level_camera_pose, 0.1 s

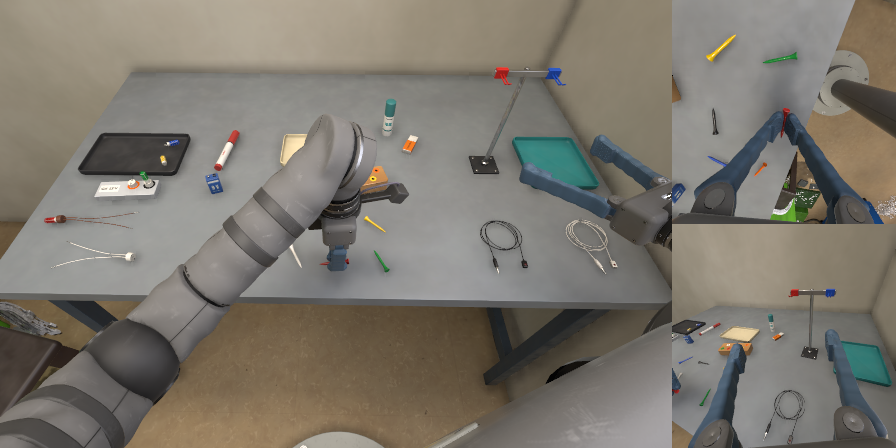R 353 369 404, -37 21 90, 92 -6 39, 124. L 2 539 329, 0 100 0, 7 0 -100, 3. Camera 588, 0 80 61, 100 0 0
R588592351463521590592494539124 L500635332500600500507500400003

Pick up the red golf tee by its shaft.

L500635332500600500513500401000
